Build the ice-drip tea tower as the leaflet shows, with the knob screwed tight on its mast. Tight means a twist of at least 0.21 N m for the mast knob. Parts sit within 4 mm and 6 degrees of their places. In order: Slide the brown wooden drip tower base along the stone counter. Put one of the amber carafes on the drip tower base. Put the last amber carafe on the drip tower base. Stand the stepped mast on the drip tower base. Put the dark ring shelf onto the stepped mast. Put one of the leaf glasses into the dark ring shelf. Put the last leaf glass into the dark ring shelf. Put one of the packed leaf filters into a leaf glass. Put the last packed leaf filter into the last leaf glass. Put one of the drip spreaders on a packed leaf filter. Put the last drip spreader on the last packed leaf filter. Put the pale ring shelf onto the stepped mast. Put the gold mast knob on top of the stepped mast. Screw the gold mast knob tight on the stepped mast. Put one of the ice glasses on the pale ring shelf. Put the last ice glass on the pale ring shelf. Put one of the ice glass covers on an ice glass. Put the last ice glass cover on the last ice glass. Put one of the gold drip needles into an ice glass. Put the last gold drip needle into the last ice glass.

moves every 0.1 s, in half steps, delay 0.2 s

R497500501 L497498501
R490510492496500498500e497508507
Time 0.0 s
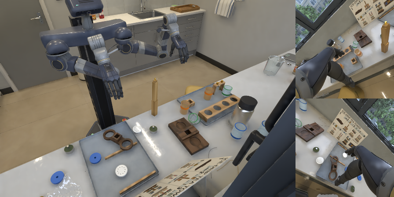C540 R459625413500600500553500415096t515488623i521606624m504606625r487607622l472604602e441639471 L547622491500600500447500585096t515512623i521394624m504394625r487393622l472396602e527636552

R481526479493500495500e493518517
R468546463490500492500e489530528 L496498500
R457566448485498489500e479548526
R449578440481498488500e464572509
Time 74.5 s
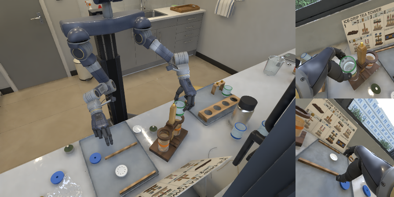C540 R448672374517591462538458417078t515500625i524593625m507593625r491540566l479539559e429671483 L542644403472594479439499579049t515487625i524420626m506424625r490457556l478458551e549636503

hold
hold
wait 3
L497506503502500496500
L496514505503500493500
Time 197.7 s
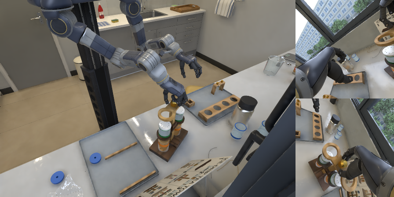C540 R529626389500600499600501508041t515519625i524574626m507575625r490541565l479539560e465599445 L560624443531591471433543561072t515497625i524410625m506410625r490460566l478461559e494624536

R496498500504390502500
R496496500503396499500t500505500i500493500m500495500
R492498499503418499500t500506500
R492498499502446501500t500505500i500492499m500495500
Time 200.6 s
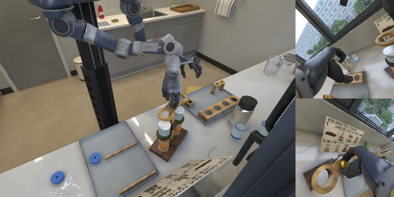C540 R529626389500600501470500404022t514527624i524563625m506565625r490543556l478542551e472586454 L560624443531591471433543561072t515497625i524410625m506410625r490460566l478461559e494624536

R496498500500532500500
hold
hold
hold
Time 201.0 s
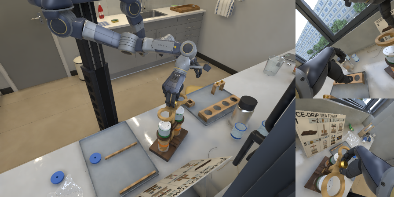C540 R529626389500600499438499422022t514527624i524563625m506565625r490543556l478542550e476579447 L560624443531591471433542561072t515497625i524410625m506410625r490460566l478461559e493624536

hold
R496498498500498500500t502509498i499495499m500496498
R496498498500494500500t500502500i500499500m500499500e500498506
R496498500500480500500t500499500i500501500m500501500e493510523
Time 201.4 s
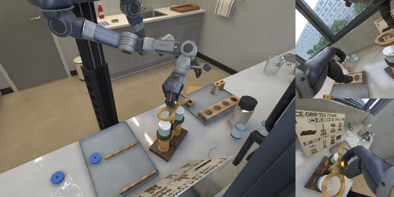C540 R529626389500600500438500421023t514527624i524563625m506565625r490543556l478542550e476579447 L560624443531591471433542561072t515497625i524410625m506410625r490460566l478461559e494624536

R495498502501462498500t500498500i500502500m500502500
R496500500501434498500t500497500i500503500m500504500
R497500501500408500500t500495500i500507500m500507500r500499501l500499501
R496498500500396500500t500495500i500508500m500507500r500499502l501497503
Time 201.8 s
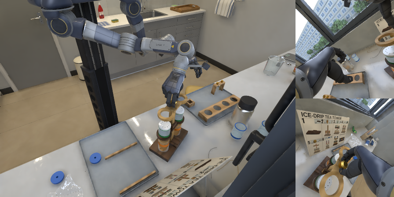C540 R529626389500600500457501410027t515524625i524566626m506567626r490543556l478542550e471586455 L560624443531591471433542561072t515497625i524410625m506410625r490460566l478461559e493623536

R496498500500396500500r500498506l500499504e458546533
R496498498498398499500r500499504l500499503
R496498498498398499500r500498504l501499505
R496498498500398500500r500498503l501499504
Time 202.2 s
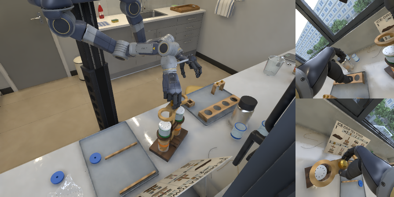C540 R529626389500600501532501405040t515519625i524574626m506574626r490541560l478540554e462597463 L560624443531591471433542561072t515497625i524410625m506410625r490460566l478461559e494623536

R496500498500398500500r500499503l501500504
R496500498500396500500t500501500
R496500500501390498500r500501501l500500501e525488428
R497500501503386499500r500501501
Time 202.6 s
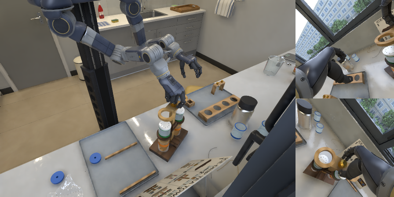C540 R529626389499600499589500454041t515519625i524574626m506574626r490539564l479539559e462601455 L560624443531591471433542561072t515497625i524410625m506410625r490460566l478461559e494623536

R497498501502384501500r500501501
R496498500502384501500r500500501e530454396
R496498500504388502500
R496498500502396501500t500504500i500496500m501496500
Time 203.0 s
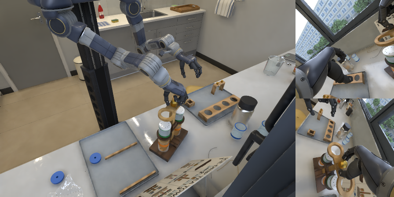C540 R529626389500600498593501537040t515519625i524574626m506574626r490540565l479539559e468594435 L560624443531591471433543561072t515497625i524410625m506410625r490460566l478461559e493623536

R492498499502418501500t500506500i500494500m501494500
R492498499502442501500t500506500i500494500m500494500
R493498501500470500500t500505500i500494500m500494500
R495498502t500505500i500494500m500494500
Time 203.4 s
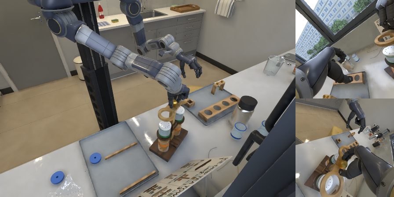C540 R529626388500600499551501586033t515523625i524571626m507571626r490540566l479539559e470585421 L560624443531591471433543561072t515497625i524410625m506410625r490460566l478461559e493623536

Rt500502500i500493500m500494500
Rt500505499i500498499m500498499
Rt501511497i499497498m500497498r500501498l500500498
R498500499501502498500t502517495i499495498m500495497r500500497l501500497
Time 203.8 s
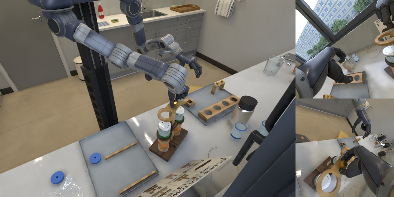C540 R529626389500600499540501592024t515525625i524564626m506565626r490540566l479539559e470582417 L560624443531591471433543561072t515497625i524410625m506410625r490460566l478461559e493623536

R497498501501518498500i499493498m499493497
R496496500500538500500i499491498m499491497r500500497l501501497
R497498503500566500500r500500497e499538560
R497498503500590500500l500500498
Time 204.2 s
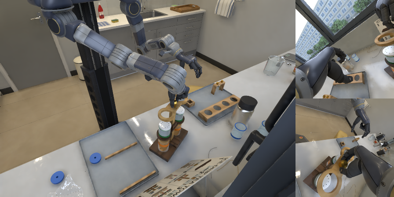C540 R529626388500600500548500588022t515529624i524565626m506566626r491540563l479539557e470586421 L560624443531591471433542561072t515497625i524410625m506410625r490460566l478461559e493623536

R495498502500604500500m500492497r500500497l500500498
R496498500500612500500
R497498501500614500500r499501497l500501498e474536595
R498498499499614502500
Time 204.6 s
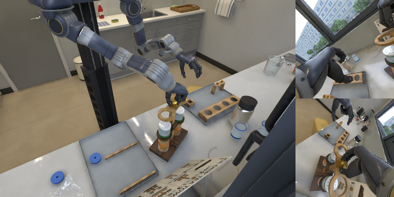C540 R529626389500600500593500536022t515528624i524564626m506565625r491540559l479540554e466597440 L560624443531591471433542561072t515497625i524410625m506410625r490460566l478461559e493623536

R498498499499612502500e476514579
R498498499498608499500t502515496r500501499l500501499
R497498501498604499500
R497498501499600502500
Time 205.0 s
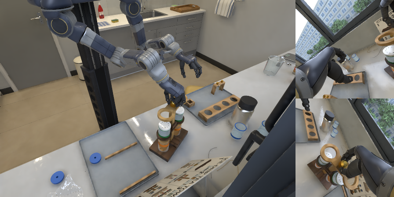C540 R529626389500600501588501453022t515528624i524564626m506565625r490541557l479541552e461601458 L560624443531591471433542561072t515497625i524410625m506410625r490460566l478461559e494624536

R500498500499600502500r500502499
R500498500499602502500
R498498499499604502500e544448483
R498498499499606502500
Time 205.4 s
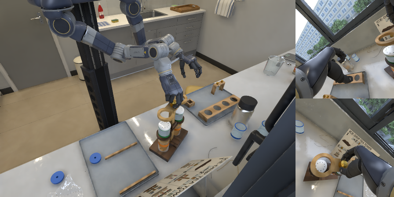C540 R529626389500600501531501405022t515528624i524564626m506565625r490543556l478541551e464596462 L560624443531591471433542561072t515497625i524410625m506410625r490460566l478461559e494623536

R498498499499604502500
R496498498498584499500
R494498498498560499500
R494496500500534500500
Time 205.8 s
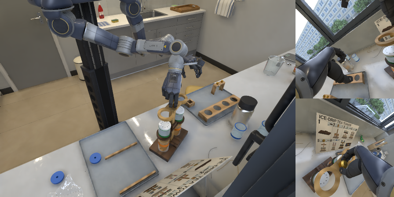C540 R529626389500600500456500410022t515528624i524564626m506565625r490543556l478541551e474583452 L560624443531591471433543561072t515497625i524410625m506410625r490460566l478461559e494624536

hold
hold
hold
hold
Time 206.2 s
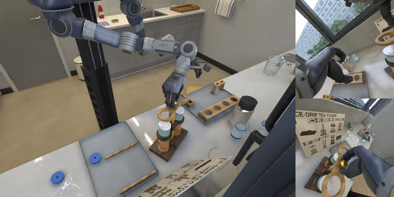C540 R529626389500600499438499422022t515528624i524564626m506565625r490543556l478541551e476579448 L560624443531591471433542561072t515497625i524410625m506410625r490460566l478461559e494624536

hold
R496498498501498498500t501508499i499496499m500496499
R496498498501494498500t499500500i500500501m500499500
R496498500500480500500t500499500i500502500m500502500
R495498502500462500500t500498500i500503500m500503500e483528536
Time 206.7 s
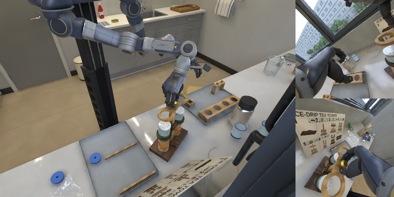C540 R529626388500600500439500421023t515527625i524565626m506565626r490543556l478541551e476579448 L560624443531591471433542561072t515497625i524410625m506410625r490460566l478461559e494624536

R497500503500434500500t500497499i500504499m500504499
R497500501500408500500t500493500i500508500m500507500r500499502l500499501
R496498500500398500500t500494500m500506500r500497503l500499504
R494498498500396500500t500497500i499504500r500499505l500499503e453558520
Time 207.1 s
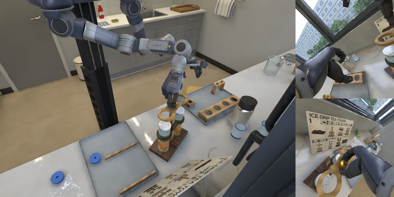C540 R529626389500600501474501404030t515524624i524569626m506569625r490543556l478541551e469590459 L560624443531591471433542561072t515497625i524410625m506410625r490460566l478461559e493623536

R494498498498396499500r500499503l501499505
R496498498498398499500r500500502l501499504
R498500499500400500500r500500502l501499504
R496500498500398500500r500500502l500500502
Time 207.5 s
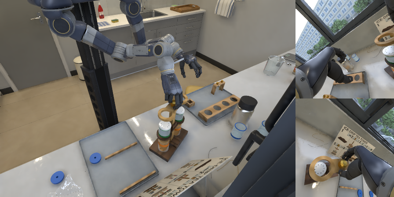C540 R529626389500600500550500413040t515519624i524574626m506574626r490541561l479540556e460600461 L560624443531591471433542561072t515497625i524410625m506410625r490460566l478461559e494623536

R496500500500394500500r500500502
R496500500502390501500r500500502l500500501
R498500499503386499500r500500502e535472415
R498498499503386499500r500500502
